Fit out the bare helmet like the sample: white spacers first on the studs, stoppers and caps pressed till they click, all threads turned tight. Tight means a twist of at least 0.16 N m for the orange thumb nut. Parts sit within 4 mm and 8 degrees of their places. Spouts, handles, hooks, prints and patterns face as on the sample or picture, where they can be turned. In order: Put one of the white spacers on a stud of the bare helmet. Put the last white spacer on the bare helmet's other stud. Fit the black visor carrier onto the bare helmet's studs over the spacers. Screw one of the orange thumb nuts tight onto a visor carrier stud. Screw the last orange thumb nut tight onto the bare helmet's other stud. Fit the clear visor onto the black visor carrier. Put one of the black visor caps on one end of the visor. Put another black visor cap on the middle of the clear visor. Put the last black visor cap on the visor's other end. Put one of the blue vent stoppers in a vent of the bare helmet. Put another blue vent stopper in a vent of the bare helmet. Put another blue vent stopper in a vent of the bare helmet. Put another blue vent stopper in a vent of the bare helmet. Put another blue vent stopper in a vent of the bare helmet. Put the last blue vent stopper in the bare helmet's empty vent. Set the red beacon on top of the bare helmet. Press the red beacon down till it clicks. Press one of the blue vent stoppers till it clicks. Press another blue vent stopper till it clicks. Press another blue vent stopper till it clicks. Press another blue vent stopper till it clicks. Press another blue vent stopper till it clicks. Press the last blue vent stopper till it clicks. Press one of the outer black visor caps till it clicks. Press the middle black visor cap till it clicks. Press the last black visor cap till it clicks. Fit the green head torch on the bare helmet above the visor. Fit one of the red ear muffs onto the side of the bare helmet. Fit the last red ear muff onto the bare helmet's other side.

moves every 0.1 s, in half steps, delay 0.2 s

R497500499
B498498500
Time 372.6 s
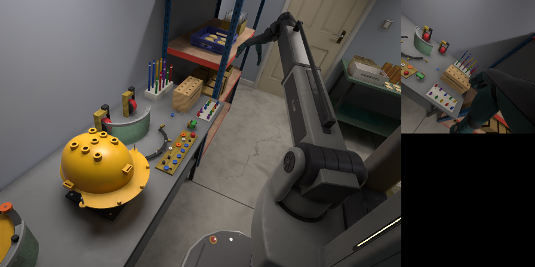C540 R579599521500600500407500538093t515490622i521603619m504605623r487605619l472601598e604555490

B495492500
B490485500
B484478500
B479471499
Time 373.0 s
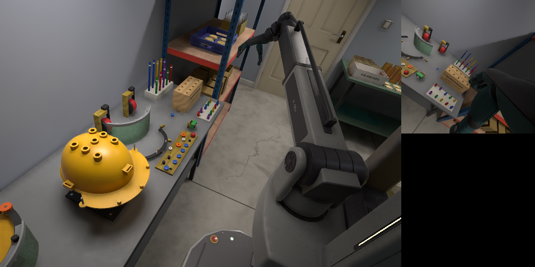C540 R581599523500600500407500538093t515490622i521603619m504605623r487605619l472601598e608555493

B476466499
B474463500
B472461500
B471459499
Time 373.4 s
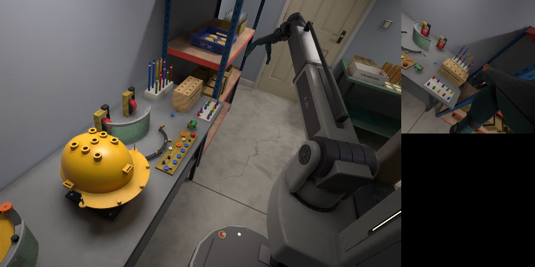C540 R597599533500600500408500538093t515490622i521603619m504605623r487605619l472601598e623555502

B472460499
B473462500
B476466500
B480472500
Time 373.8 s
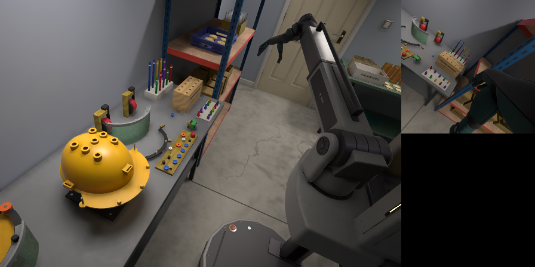C540 R616599545499600499408500538093t515490622i521603619m504605623r487605619l472601598e641555514

B484478500
B489485500
B495492500
hold
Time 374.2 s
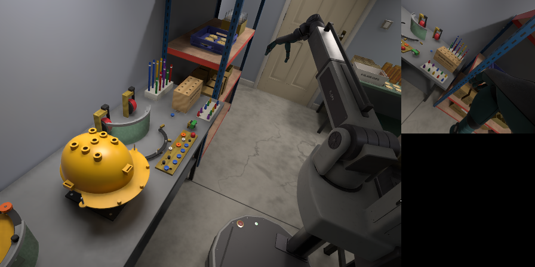C540 R627599551499600499408500538093t515490622i521603619m504605623r487605619l472601598e652555520

R495498499
hold
hold
hold
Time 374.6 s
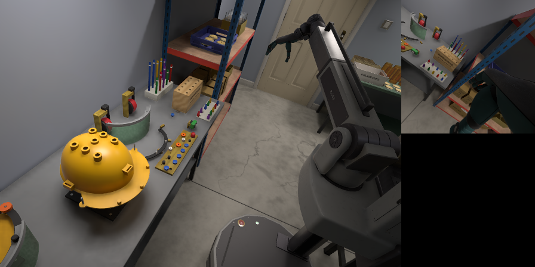C540 R626599551500600500408500538093t515490622i521603619m504605623r487605619l472601598e652555520

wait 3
Ri501500500r500493502l500498501
Ri502500500m501500500r500464501l501481507
Ri502500500m502500500r501442485l504457503
Rm502500500r503440464l509440482
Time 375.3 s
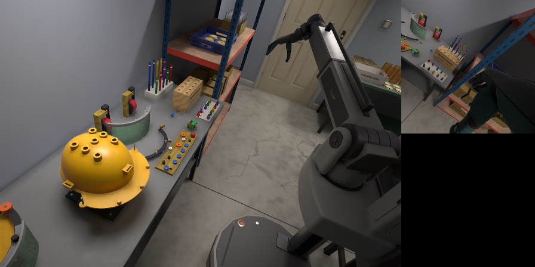C540 R627599551500600500408500538093t515490622i522603619m504605623r487601621l472600599e652555521

Rr504462462l509452467
Rr503485473
Rr501498490l502495487
Rr500499495l502499494
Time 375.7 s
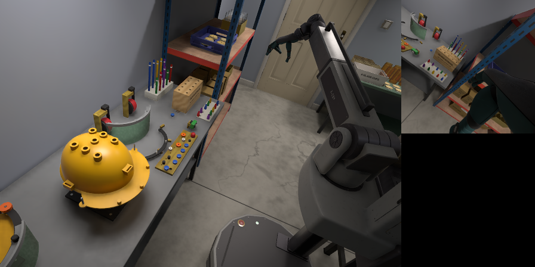C540 R627599551500600500408500538093t515490622i523603619m506605623r491533587l480536581e652555521

R490504494t500504500i500497501m500496500r500499497l501499497
R477510485t500507500i500494502m500493500
R461520470t500510500i500491503m500490500r500499498
R447530457t500511500i500492502m500489500
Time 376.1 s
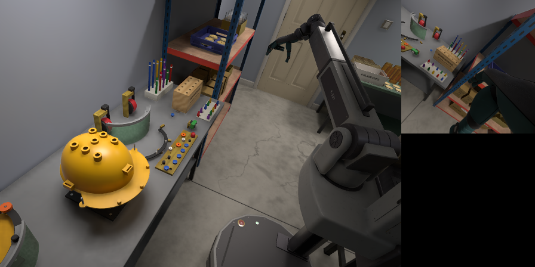C540 R626600551500600500408500538093t515492622i523602620m506603623r491532579l482533571e651556519

R434540448500496500500t500511500i500491502m500489500
R427546443500492500500t500511500i500491501m500489500
R427550439500486500500t500510500i500490501m500489500
R427552439500482500500t500507500i500489500m500489500
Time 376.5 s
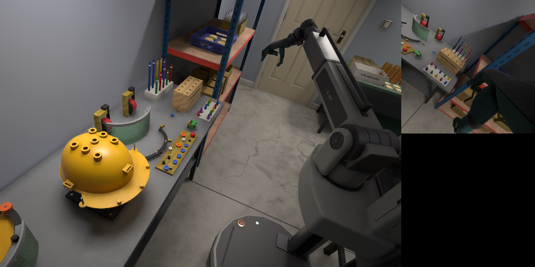C540 R614607541500600500407500536069t515505622i523591623m506589623r491531578l481532571e639564509

R426552442500480500500t500506500i500489500m500489500
R426552442498478501500t500505500i500489500m500489500
R426552442498478501500t500506500i500490500m500495500
R426552442500478500500t500507500i500495500m500495500
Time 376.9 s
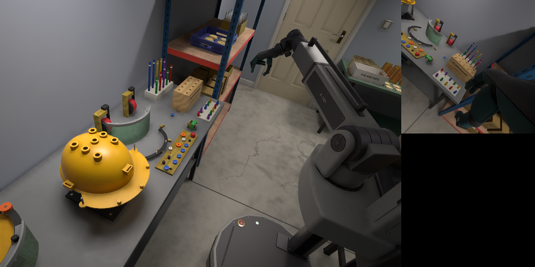C540 R598619528500600500403500523046t515515622i523577623m506575623r491531578l481532571e627574500

R426552442500478500500t500507500i500496500m500497500
R426550442498478501500t500507500
R424550443498478501500t500505499i500495500m500495499r500500499l501500499
R422548444500478500500t501516495i499490498m500490497r500499496l501499497
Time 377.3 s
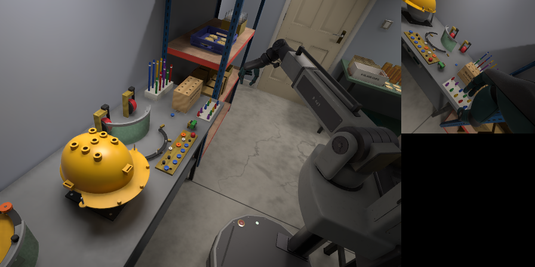C540 R582631514500600500400500506031t515523622i523569623m506569623r491531578l481532571e614584492

R422548444500478500500t500501500i501500500m501500500r500500499l501500500
R422548444498480501500i501504500m500504501
R422548444498480501500t499494502r500501501l500501502
R424548443500478500500i500502500
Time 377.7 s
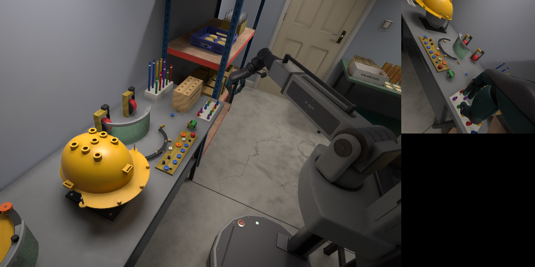C540 R565642502500600499401500489018t516531621i523564623m506564622r491531577l482532569e599593485

R424548443500478500500
R423548441500478500500
R424548443501478502500
R424550443499478503500
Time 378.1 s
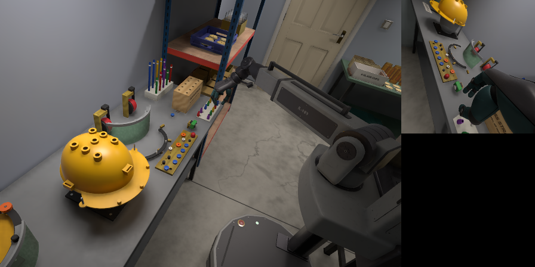C540 R548652489501600499404501473025t515527622i524568623m506568623r491532578l482532570e583602478

R426552442498480501500
R428552441500480500500
R430554441501478502500
R432556440501478502500
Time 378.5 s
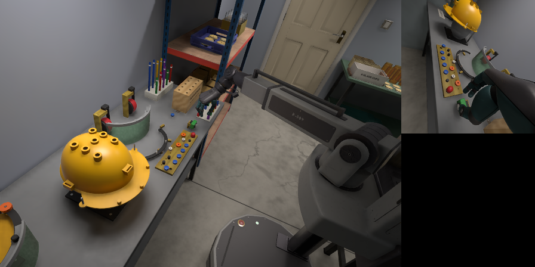C540 R532664475501600500409501458025t515527622i524568623m506568623r491532578l482532570e568611470

R439556443500480500500
R448552447498482501500
R459542459499486503500
R472530472501490502500
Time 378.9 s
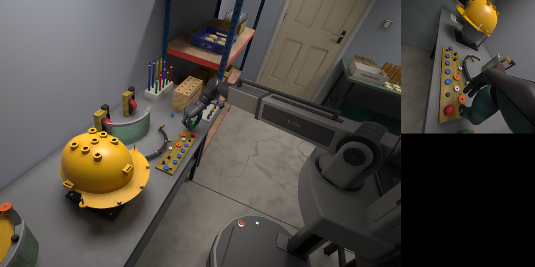C540 R518676462501600500418501443025t515527622i524568623m506568623r491532578l482532570e554622463

R486516485500494500500
hold
hold
hold
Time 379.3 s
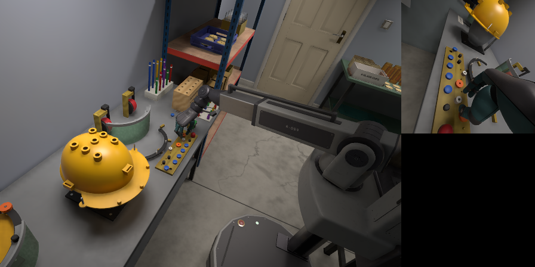C540 R513682457500600501422501438025t515527622i524568623m506568623r491532578l482532570e550625461

R498500501
hold
R497500502
hold
hold
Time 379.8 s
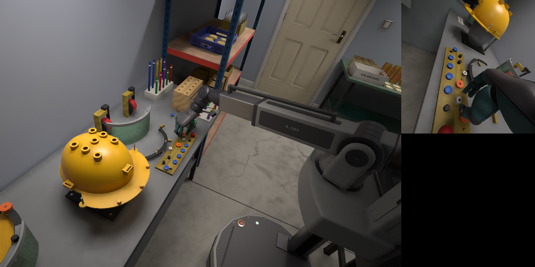C540 R513682457500600500421500438025t515527622i524568623m506568623r491532578l482532570e550625461

R500502500
R506510494500496500500
R507520489500494500500
R505526492500496500500
R501528497500498500500
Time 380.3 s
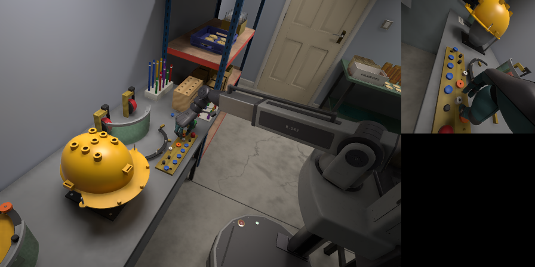C540 R513683456500600500423500437025t515527622i524568623m506568623r491532578l482532570e550627460

R500518500
hold
hold
Rt500502500m500498500
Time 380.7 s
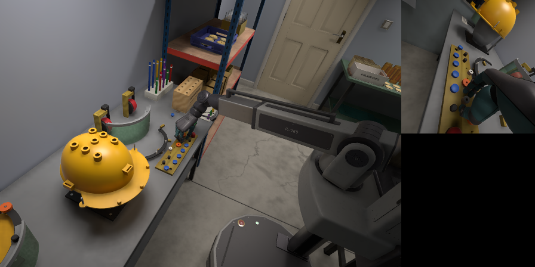C540 R514688455500600500424500436025t515527622i524568623m506568623r491532578l482532570e550630460

Rt500505500i500496500m500495500
hold
Rt500505500i500496500m500495500
Rt500504500i500496500m500495500
Rt500504500i500496500m500495500
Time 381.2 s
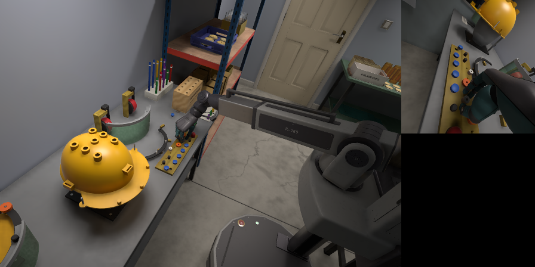C540 R514687455500600500423500436017t515532622i524565623m506564623r491532578l482532570e550630460

Rt500504500i500496499m500495500
Rt500499500i500496499m500500499
hold
Ri500500501
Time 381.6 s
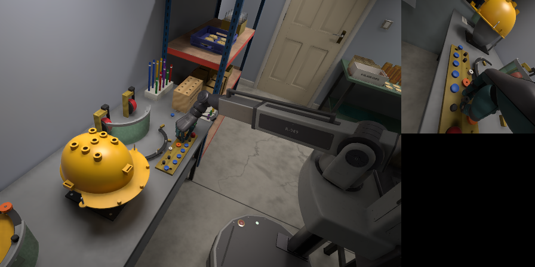C540 R514687455500600501423500436011t515534623i524560622m506560624r491532578l482532570e550630460

hold
hold
Ri500497499m500501500
Ri500495499
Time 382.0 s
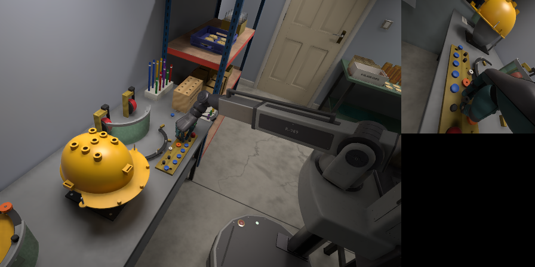C540 R514687455500600500423500436012t515533622i524559622m506561623r491532578l482532570e550630460

Ri500496499
Rt500505499i499501501m500499500
Rt501510497i499500500m500497499r500499496l501499497
Rt501512495i499498499m500495498l502499496
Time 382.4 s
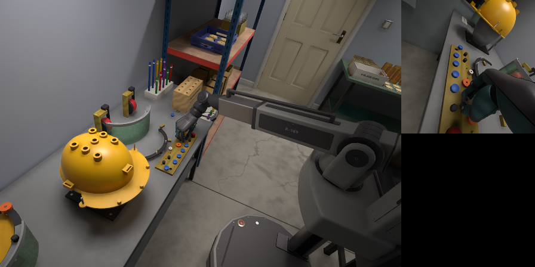C540 R514687455500600500423500436012t515533622i524557622m506562623r491532578l482532570e550630460

Rt501509497i499496499r500499496
Rt501509497i499493498m500494498r500499496l502500496
Rt501506499i499495499m500495499r500499496l502500496
Rr500499496l501499496
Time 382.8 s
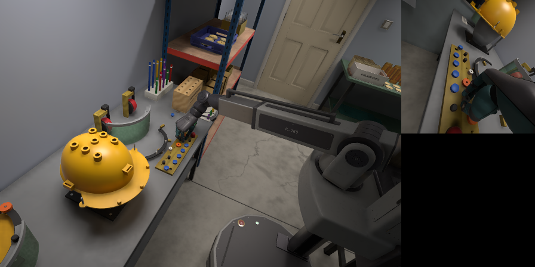C540 R514688455500600500423500436009t515536621i524559622m506561622r492531575l483531566e550630460

Rt501507498r500499496l501499496
Ri499497499r500499496l500500497
R498490501r500499496l500500497
R496478498r500499496
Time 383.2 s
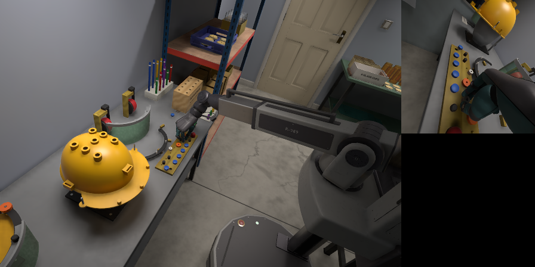C540 R514687455500600500423500436009t515535622i524557622m506560623r492529570l484530561e550630460

R492468486
R485458471r500500497
R476446451
R469440435
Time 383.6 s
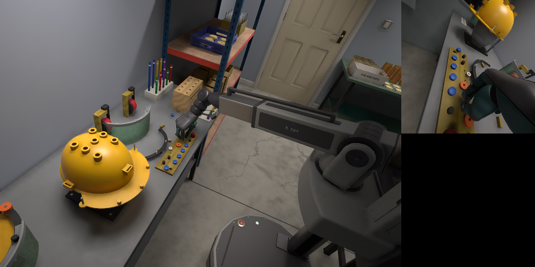C540 R513682453500600501423501436009t515535622i523558622m506560623r492528567l483530558e549624457

R463438426
R461440423
R462444420498502501500t501510497i500496499m500495498r500500497l501501500
R464444419t501511496m500494497
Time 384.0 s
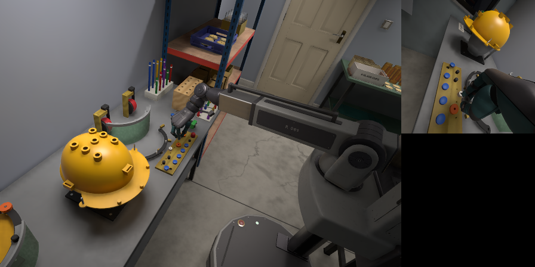C540 R506669438500600501424501436009t515535622i523558622m506560623r492529566l483530558e543613443

R464446419i499496499l501500500
R463446417m499494497
R462448416
R463452415
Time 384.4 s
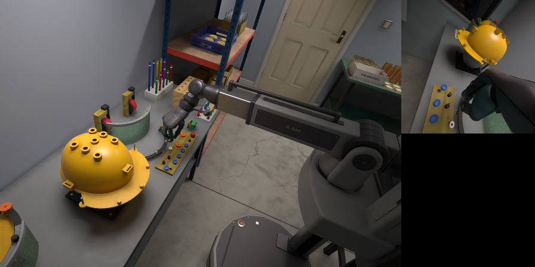C540 R498656420500600501423501436008t515535622i524557622m507560623r492529565l483531557e538602427

R465452414t501509497m500495498
R465454414t501510496
R462458413498502501500t501511496m500494498
R461458411
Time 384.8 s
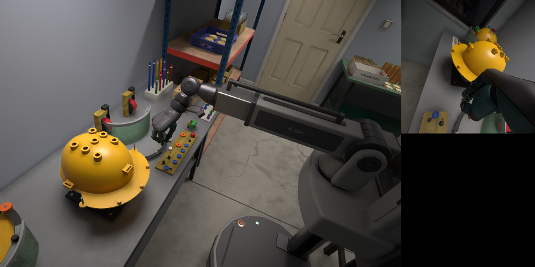C540 R490645401500600501423501436008t515535622i523557622m506560622r492528564l483531557e531593411

R460462410t501509497m500495498
R460466410t501511496m500494497
R459470411
R456474410
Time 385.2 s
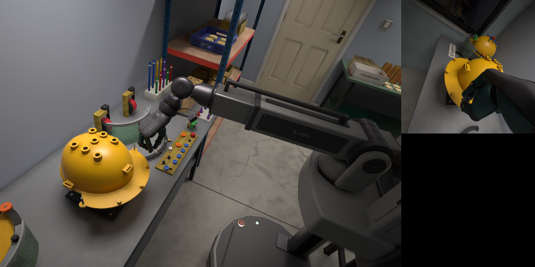C540 R481636380500600501422501437008t515535622i523557622m506560623r492528564l483531557e524586394

R452482410t501509497
R448492412498502501500t501510497
R441502416t501511496
R435514422
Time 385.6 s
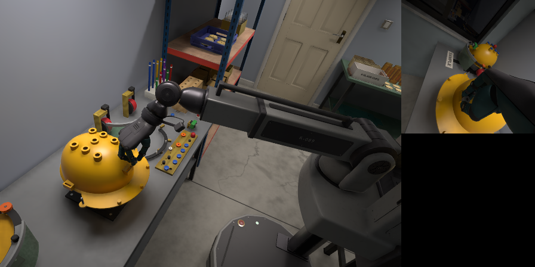C540 R471632360500600501422501437008t515535622i523557622m506560622r492528564l483531557e514583377

R428528433
R424538445
R424542461
R433542477
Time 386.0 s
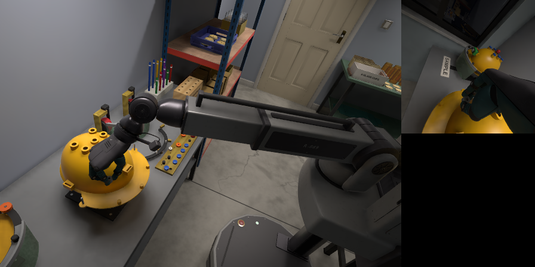C540 R456636343501600501422501438008t515535622i523557622m506560622r492528564l483531557e498587363

R449532488
R467522496
R484512500t501509497i500497499m500495498
Rt500507498i500498500m500496499
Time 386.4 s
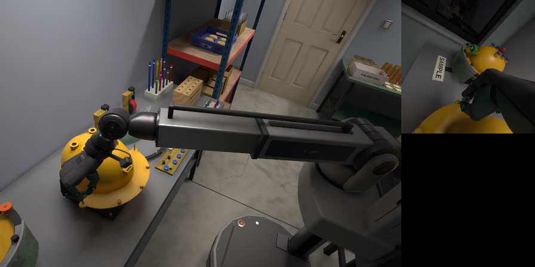C540 R443644337501600500422501438008t515535622i523557622m506560622r492528564l483531557e487594360

hold
Rm499495498
hold
hold
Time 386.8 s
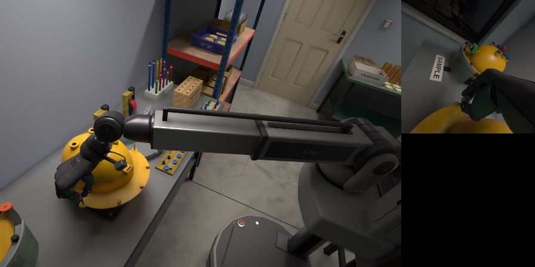C540 R442645337500600500422500438009t515535622i524558622m506561623r492528564l483531557e486594360

R502498503
hold
hold
hold
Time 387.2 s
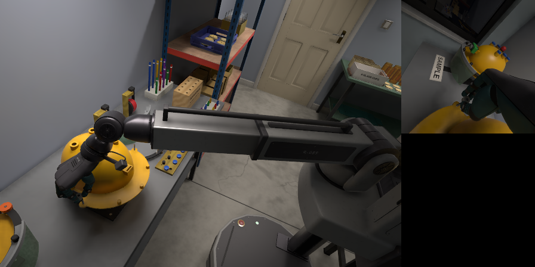C540 R442645337500600500422500438009t515535622i524558622m506560622r492528564l483531557e486594360

R502500503
R506500506
R506504506
R502508503
R499510503
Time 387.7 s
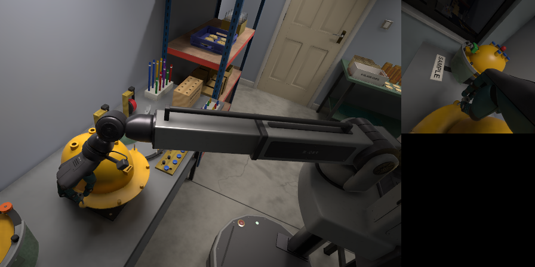C540 R443645338500600500422500438009t515535622i524558622m506560622r492528564l483531557e487594360

R499510503
R501510502
R501510502
R501510502
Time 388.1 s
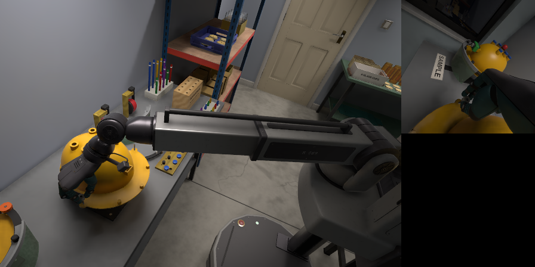C540 R443647338500600500422500438009t515535622i524558622m506560622r492528564l483531557e487596361

R499510503
R499510503
R499510503
R501510502
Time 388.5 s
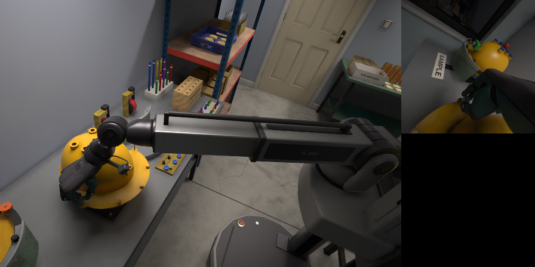C540 R443650338500600500422500438009t515535622i524558622m506560622r492528564l483531557e487599361

R501510502
R499510503
R499510503
R501508502
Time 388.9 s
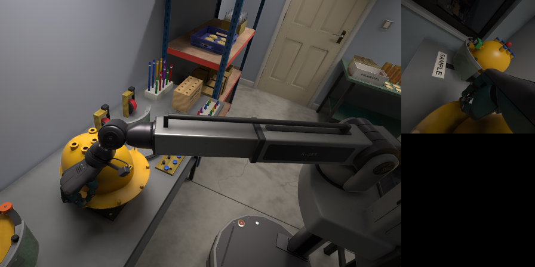C540 R443652338500600500422500438009t515535622i524558622m506560622r492528564l483531557e487601361

hold
R499500503t502508497i499497499
hold
hold
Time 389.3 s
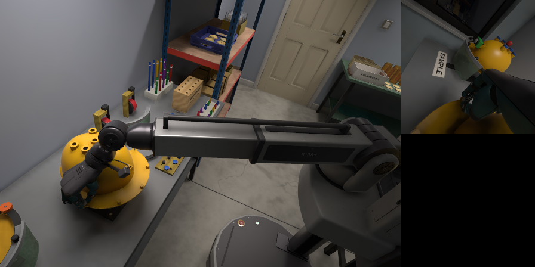C540 R443653338500600500422500438008t515535622i524558622m506560623r492528564l483531557e487601361

Rt501508497
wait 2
R500498500t500505499i500497500m500497499
Rt500501500i500499500m500499500r500500499l500500501
Rt500499500i500501500m500501500r500500501l501500500
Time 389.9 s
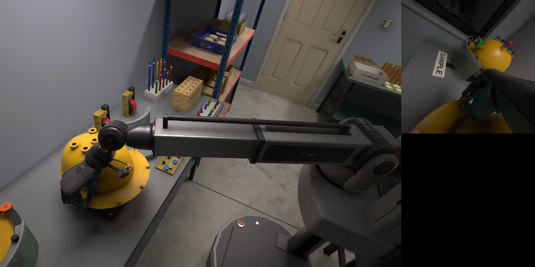C540 R443653338500600500422500438008t515536622i524558622m506560623r492528564l483531557e487601361

Rr499500500l501500500
Rt500499500i500501500m500501500r500500499l501500500
Ri500502500m500501500r500500499l499500500
Rt500496500i500504500m500504500l500500501
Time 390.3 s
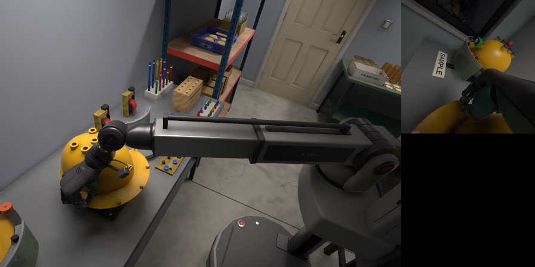C540 R443653338500600500422500438011t515534622i524559622m506562623r492528565l484531556e487601360

Rt500494500i500507500m500505500r500500503l500500506
Ri500507501l500500505
Rm501503500r499502508l500501509
Rr499501506l500501505
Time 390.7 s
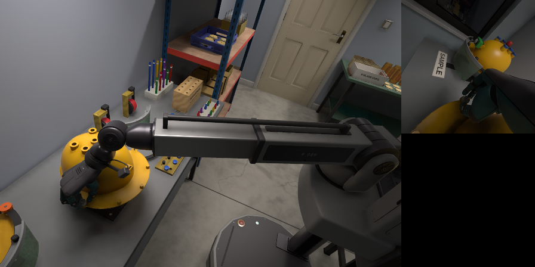C540 R443653338500600500422500438021t515530622i524565622m506566623r492528567l483530559e487601360

Rt500499500r499501505
Rr500501503l500501502
Rr500501503l500501502
Rl500501502
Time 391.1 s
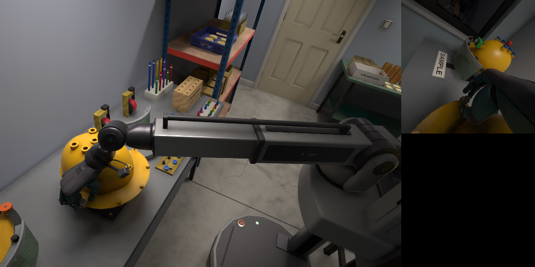C540 R443653338500600500422500438025t515527622i524568623m507568623r492530576l482532566e487601360

Rr500501502l500501505
hold
R501496502
R501484502
R499472503
R499466503
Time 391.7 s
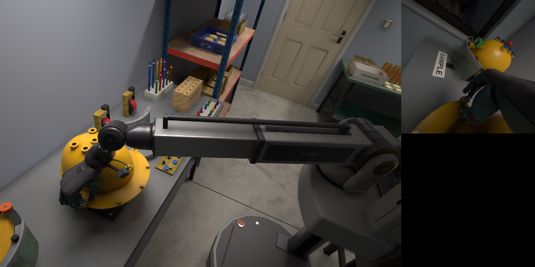C540 R443652338500600500422500438025t515527622i524568623m507568623r492531578l482532570e487600360

R502460503
R508450505
R515438510
R531434517
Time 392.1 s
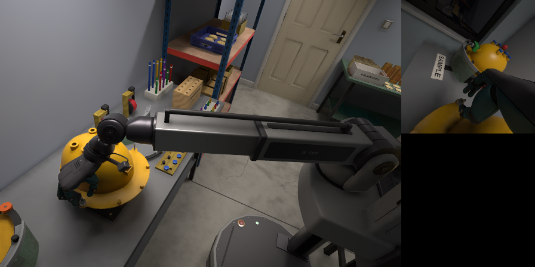C540 R444644338500600500422500438025t515527622i524568623m507568623r492531578l482532570e488592361

R549438527
R565450543
R574466558
R576482569500492500500
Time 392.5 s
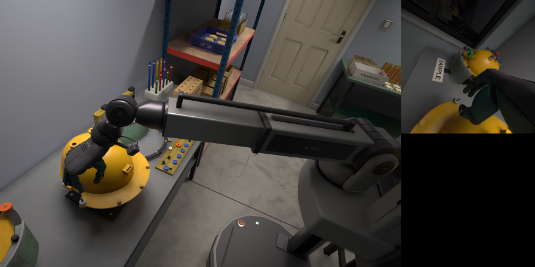C540 R452630342500600500422500438025t515527622i524568623m507568623r492531578l482532570e498581366

R572496578501482502500
R566510584503472505500
R557520589505468509500
R550526592506466510500
